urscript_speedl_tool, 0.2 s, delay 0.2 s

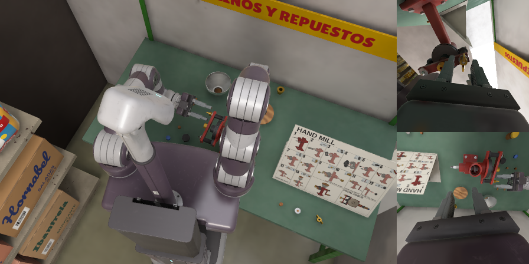R 136 1133 585, 0 100 0, -98 0 18, 43. L -19 1355 690, 91 0 -41, 36 -50 79, 40. Base. Camera 1515, -4 91 41, 100 4 0

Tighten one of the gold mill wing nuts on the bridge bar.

speedl(in_tool([0.000, 0.000, 0.000, 0.00, 0.00, 0.00]), a=5) # right
rq_move(140) # right
speedl(in_tool([0.000, 0.000, 0.000, 0.00, 0.01, -0.01]), a=5) # left
rq_move(255) # left
set_base([0.000, 0.000, 0.00])
